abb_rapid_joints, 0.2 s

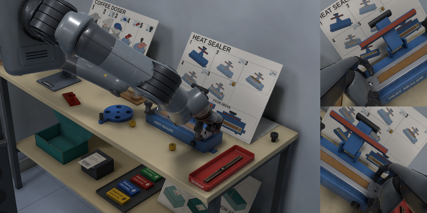R joints 50 46 -93 81 19 -23 76, 592 -119 46, -3 7 -100, 93 36 0, 24, tips 17 19 108, 26 74 109, 6 45 63, -14 42 56. L joints 9 25 -52 93 -15 -64 86, 509 97 46, 5 -12 -99, -94 -35 -1, 24, tips 18 -19 108, 26 -74 109, 6 -45 63, -14 -43 56. Torso joints 796. Base. Camera -170 -1378 1001, 37 79 -50, 91 -41 2
T_ROB_R: MoveAbsJ [50.0,45.8,-93.2,81.1,19.3,-22.8,76.0], vmax, fine, tool0;
T_ROB_R: g_MoveTo 24.2;
T_ROB_R: Set_thumb [17.2,19.0,107.9];
T_ROB_R: Set_index [26.5,74.2,108.7];
T_ROB_R: Set_middle [5.6,45.1,63.2];
T_ROB_R: Set_ring [-13.5,42.4,56.5];
T_ROB_L: MoveAbsJ [8.8,24.8,-51.7,92.6,-14.8,-63.7,86.2], vmax, fine, tool0;
T_ROB_L: g_MoveTo 24.4;
T_ROB_L: Set_thumb [17.8,-18.8,107.9];
T_ROB_L: Set_index [26.5,-74.2,108.7];
T_ROB_L: Set_middle [5.6,-45.3,62.9];
T_ROB_L: Set_ring [-13.6,-42.8,56.4];
Set_torso [795.8];
Set_base [0.0,0.0,0.0];

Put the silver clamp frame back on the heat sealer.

T_ROB_R: MoveAbsJ [50.1,45.7,-93.2,80.9,19.4,-22.8,75.9], vmax, fine, tool0;
T_ROB_R: g_MoveTo 9.0;
T_ROB_R: Set_thumb [17.2,25.0,106.4];
T_ROB_R: Set_index [26.0,68.7,107.2];
T_ROB_R: Set_ring [-13.3,42.0,56.8];
T_ROB_L: MoveAbsJ [8.8,24.7,-51.8,92.6,-14.9,-63.7,86.2], vmax, fine, tool0;
T_ROB_L: g_MoveTo 9.1;
T_ROB_L: Set_thumb [17.3,-24.8,106.4];
T_ROB_L: Set_index [26.0,-68.2,107.2];
T_ROB_L: Set_middle [5.6,-44.9,63.6];
T_ROB_L: Set_ring [-13.5,-42.8,56.4];
